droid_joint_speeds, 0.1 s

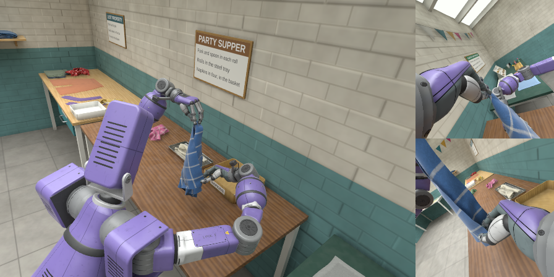R joints 118 42 -77 76 141 -70 7, 530 -55 238, -64 58 -50, 71 70 -9, 10, tips 15 34 124, 21 56 126, 4 60 125, -12 59 122. L joints 131 15 -28 55 109 -92 -33, 544 12 497, 0 -57 -82, 0 82 -57, 0, tips 11 -43 123, 22 -45 124, 3 -51 127, -13 -47 122. Torso joints 342. Base. Camera -230 -598 937, 72 51 -46, 60 -79 7

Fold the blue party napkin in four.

[0.00, 0.00, 0.00, 0.00, 0.00, 0.00, 0.00, 0.98, 0.001, 0.023, 0.000, 0.000, -0.019, 0.001, 0.000, -0.013, 0.000, 0.000, -0.017, 0.000, 0.00, 0.00, 0.00, 0.00, 0.00, 0.00, 0.00, 1.00, 0.000, 0.000, 0.000, 0.000, 0.000, 0.000, 0.000, 0.000, 0.000, 0.000, 0.000, 0.000, 0.000, 0.000, 0.000, 0.00]
